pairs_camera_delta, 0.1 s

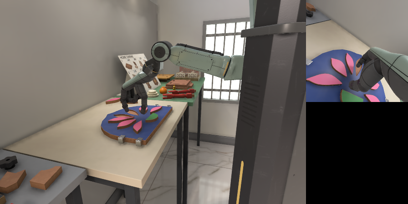R -77 30 745, 3 96 28, -91 -9 41, 36, tips 19 18 149, 20 94 150, 8 52 89, -13 49 80. Base. Camera 302, -4 -96 -28

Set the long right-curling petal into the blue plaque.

position x=-10 y=-16 z=+55 rotation rx=+0.9 ry=+13.3 rz=+3.8 thumb thumb_x=+0 thumb_y=+0 thumb_z=+0 index index_x=+0 index_y=+0 index_z=+0 middle middle_x=+0 middle_y=+0 middle_z=+0 ring ring_x=+0 ring_y=+0 ring_z=+0 | base forward=+0 left=+0 turn_left=+0.0
